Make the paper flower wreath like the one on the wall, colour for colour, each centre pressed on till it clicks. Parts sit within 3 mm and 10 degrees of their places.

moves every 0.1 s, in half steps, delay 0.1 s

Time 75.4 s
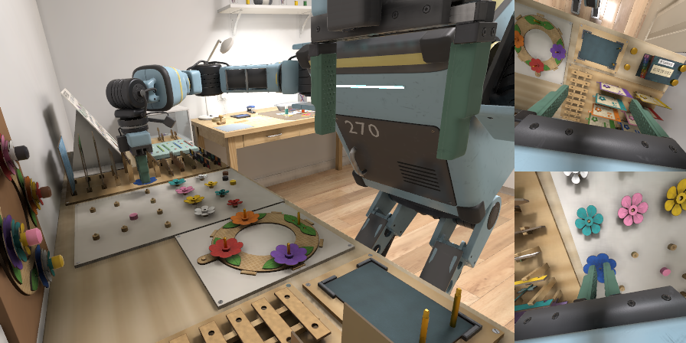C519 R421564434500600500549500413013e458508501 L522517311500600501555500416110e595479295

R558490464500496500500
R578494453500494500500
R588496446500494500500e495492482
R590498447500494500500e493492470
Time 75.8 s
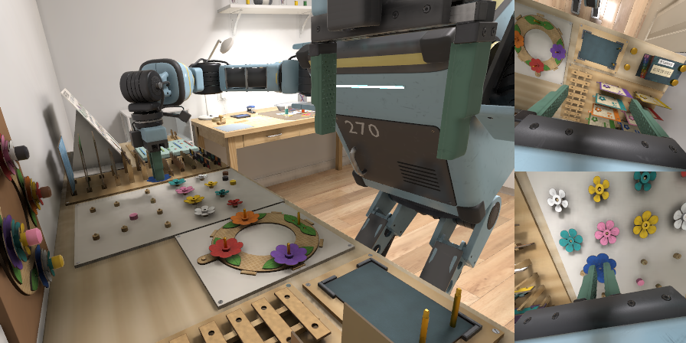C519 R434562426500600500551500414013e457507499 L522517311500600501555500416110e595479295

R590500447500494500500e492496466
R590502447501494498500e491494455
R589500444501494498500
R591502445501494498500
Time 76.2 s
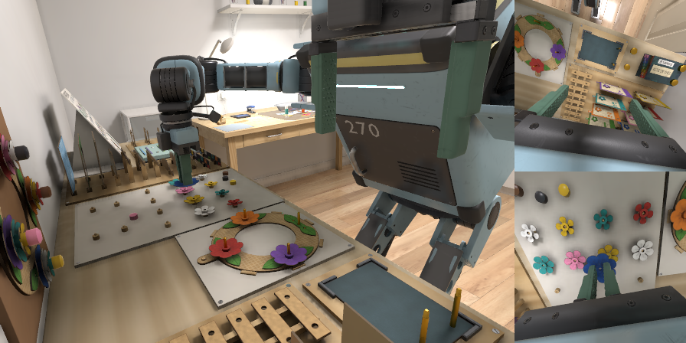C519 R453562414500600500555501417013e456505492 L522517311500600501555500416110e595479295

R590502447498494499500
R590500447498494499500
R588500446500494500500
R591500445501492498500e503494419
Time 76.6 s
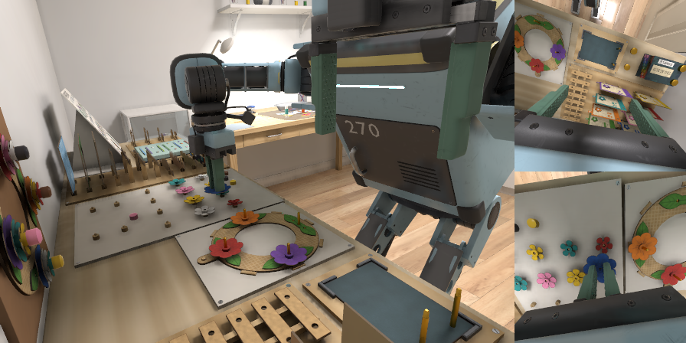C519 R473562402500600500559500419013e454505478 L522517311500600501555500416110e595479295

R590500447501492498500e509490419
R590498447500494500500e512494416
R587498446498494499500e519492414
R587506450501494498500e523500415
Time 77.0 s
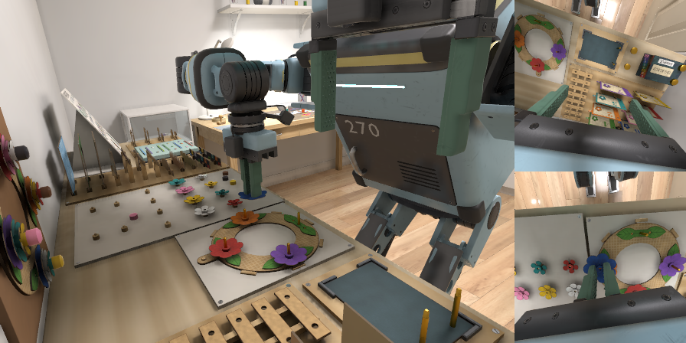C519 R492562390500600500563500422013e456503460 L522517311500600501555500416110e595479295

R579498450498496499500e527494421
R572508460500496500500e526504431
R550508470e523508447
R531506483e514504471
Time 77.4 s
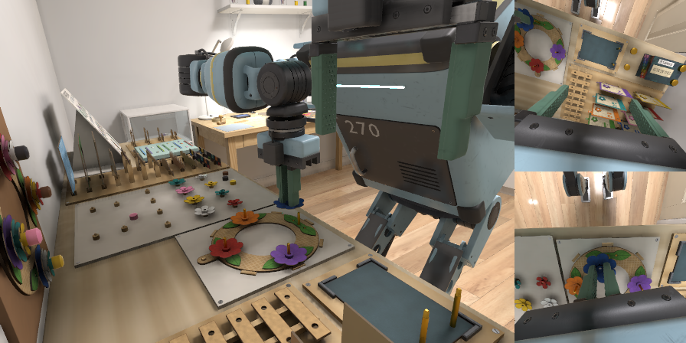C519 R508563380500600500566500424013e462503442 L522517311500600501555500416110e595479295

R513504492e506502487
hold
hold
hold
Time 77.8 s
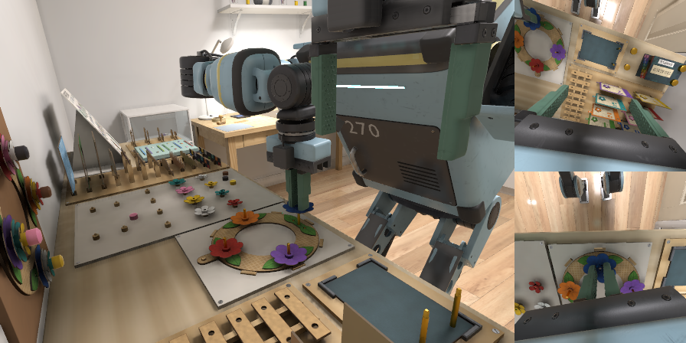C519 R511563379500600500565500424013e464504438 L522517311500600501555500416110e595479295

R500502500
R500506500
R500512500
R500516500
R500526500
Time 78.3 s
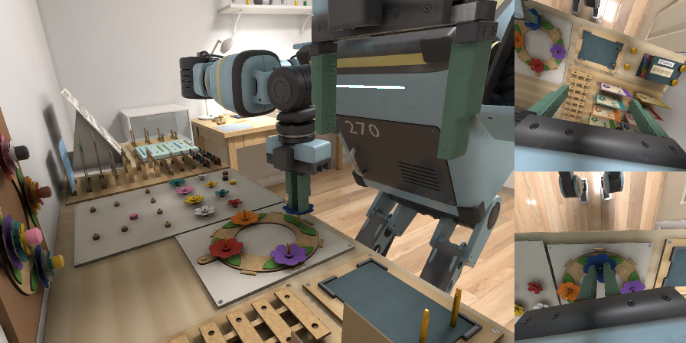C519 R511565379500600500566500424013e464505438 L522517311500600501555501416110e595479295

R500534500
R500528500
R500514500
R500504500
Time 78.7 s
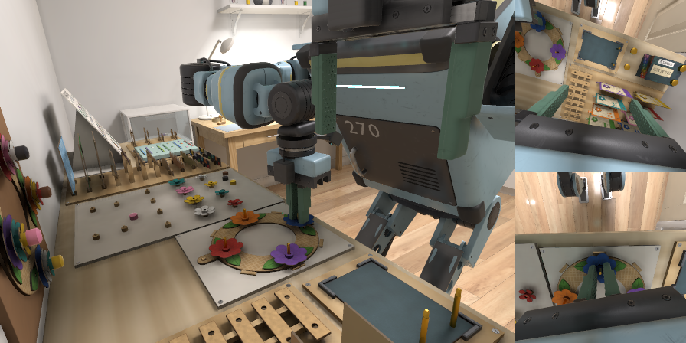C519 R511571379500600500565500424013e464508438 L522517311500600501555501416110e595479295

hold
hold
R500500500500500500506
hold
hold
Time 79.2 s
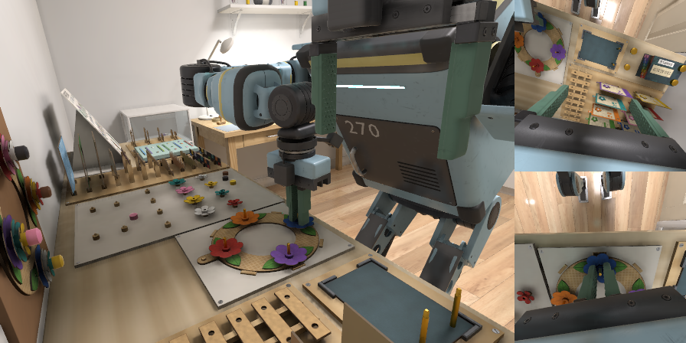C519 R511571379500600500566500424017e464509438 L522517311500600501555501416110e595479295

hold
R500484500
R500458500
R492452506
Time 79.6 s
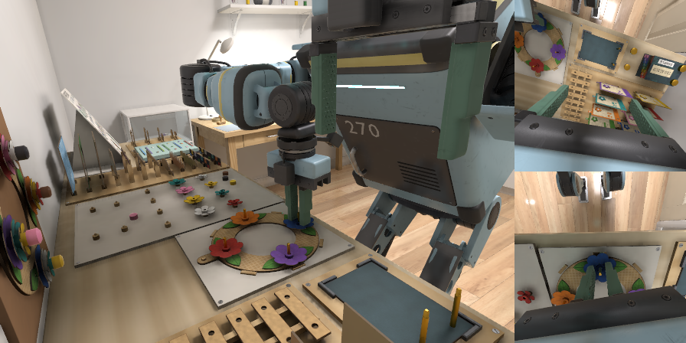C519 R511570379500600500565500424019e464508438 L522517311500600501555501416110e595479295

R479470514500502500500
R456488526500504500500
R433496538500506500500
R420498546500508500500
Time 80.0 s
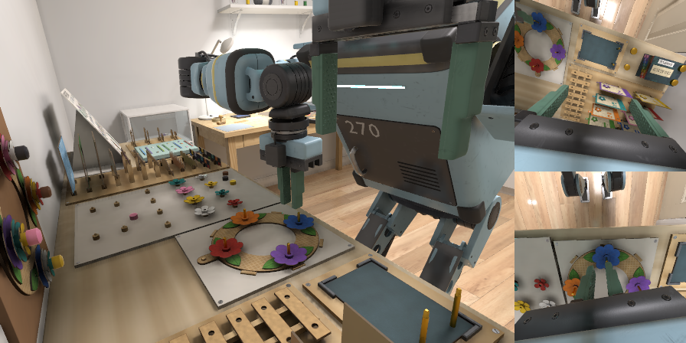C519 R506563382500600500564500423019e461505443 L522517311500600501555501416110e595479295

R415498549500510500500e476496583
R415500549500510500500e479498586
R415500549500510500500e484502583
R417500549500510500500e490504577
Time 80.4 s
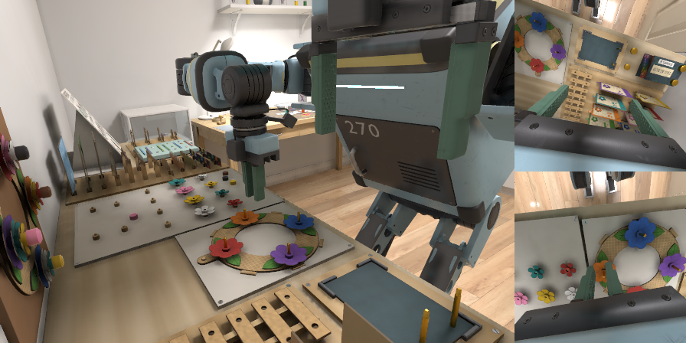C519 R489563392500600500559500419019e456504461 L522517311500600501555501416110e595480295

R415498550502510501500e494498578
R415500549502510501500
R417504549500510500500
R425508545500508500500
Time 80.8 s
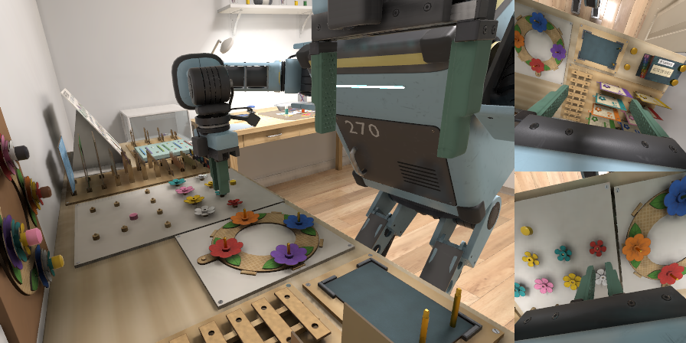C519 R471562403500600500553500415019e454505477 L522517311500600501555501416110e595479295

R436512536500506500500
R452516527
R469516517
R484510510
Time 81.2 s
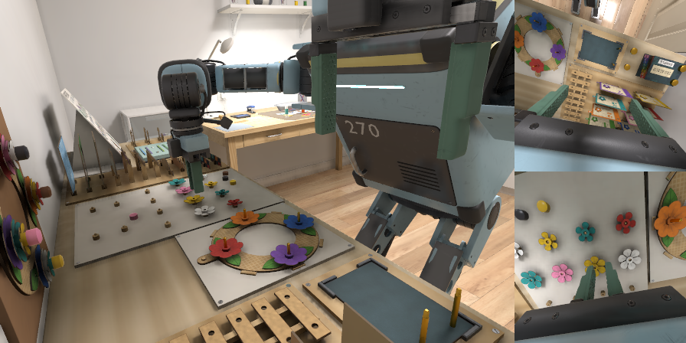C519 R457565411501600500549499413019e455507488 L522517311500600501555501416110e595479295

R495504503
hold
hold
hold
R500508500499502502500
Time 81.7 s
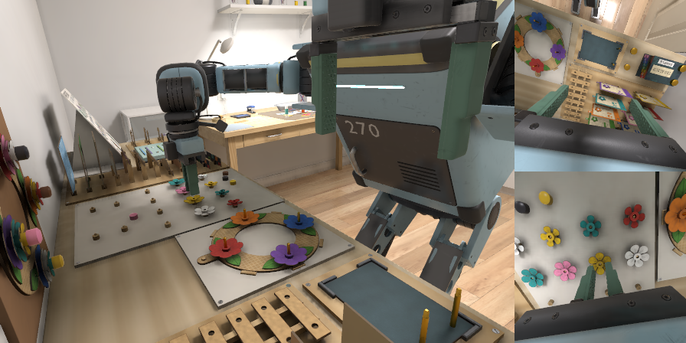C519 R455566413501600500549500413019e455508489 L522517311500600501555501416110e595479295

R502514501
R502518501
R500518500
R500514500
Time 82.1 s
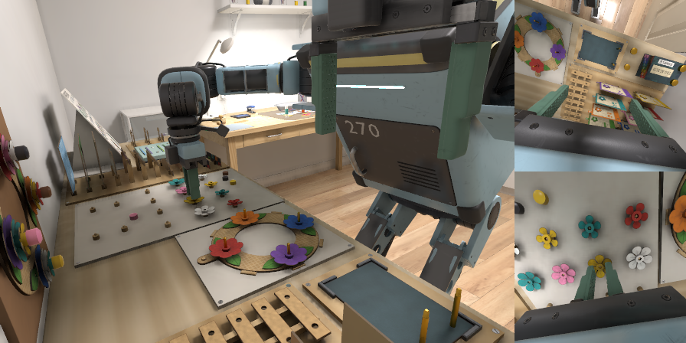C519 R455569413500600500548500412019e455509489 L522517311500600501555500416110e595479295

R500508500
R501504498
R501502498500500500497
hold
hold
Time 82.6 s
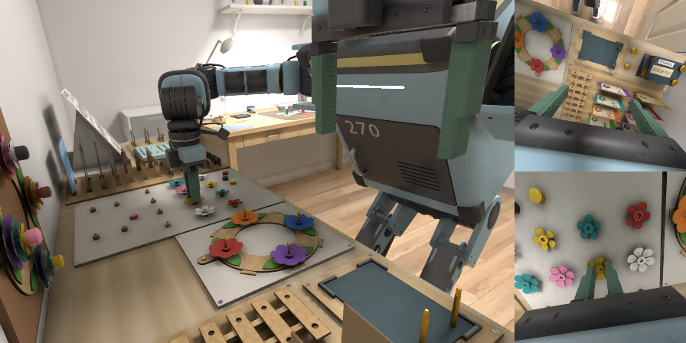C519 R455571412500600500548500412019e455510489 L522517311500600501555500416110e595479295

R500502500500500500497
hold
R500502500500500500497
hold
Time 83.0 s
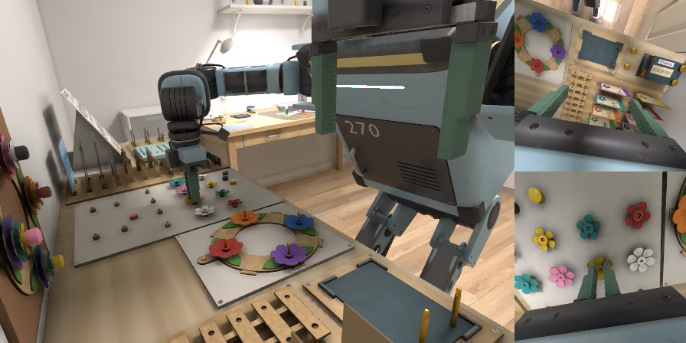C519 R455571413500600500548500412012e455510489 L522517311500600501555500416110e595479295

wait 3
R500474500
R503448497e501470498
R517452487
R534474473500498500500
